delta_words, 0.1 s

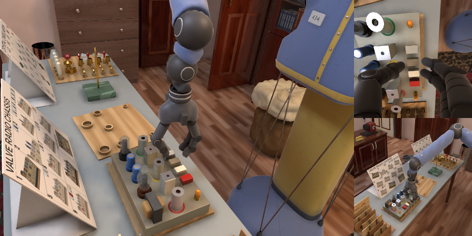R 37 534 636, 1 100 -1, 94 -1 34, 36, tips 0 -30 176, 15 29 178, -15 29 178. Base. Camera 651, 4 55 83, 100 -8 0

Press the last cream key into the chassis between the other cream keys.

R up 40 tipaway 0 open 1t500500500i500500500m500500500 B500500500
